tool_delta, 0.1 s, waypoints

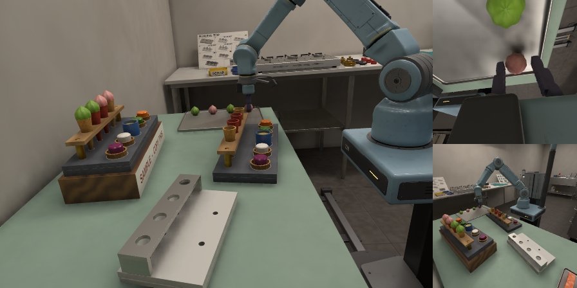R 101 296 1110, 0 100 -1, 4 1 100, 41. Base. Camera 1186, -3 37 93, 100 8 0

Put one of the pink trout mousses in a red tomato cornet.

R501500503500500500500 B500501500
